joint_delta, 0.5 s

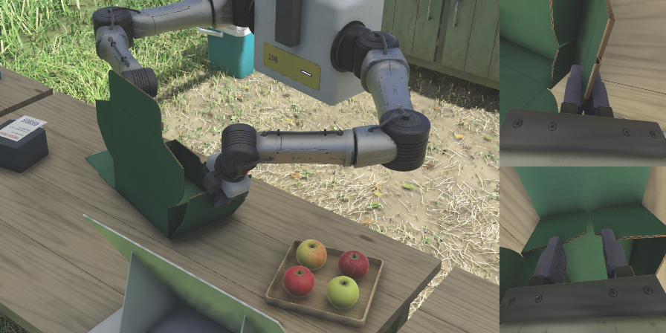R joints 87 24 -90 96 86 -89 -14, 532 -61 891, 2 0 -100, -100 8 -2, 46. L joints 87 52 -88 93 110 -76 32, 555 249 924, -4 -43 -90, 9 90 -43, 8. Torso joints 231. Base. Camera 1420 1267 1846, -58 -62 -54, -74 68 1

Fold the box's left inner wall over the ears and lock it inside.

R489499496499500506498501 L559458480531454450592518 T501
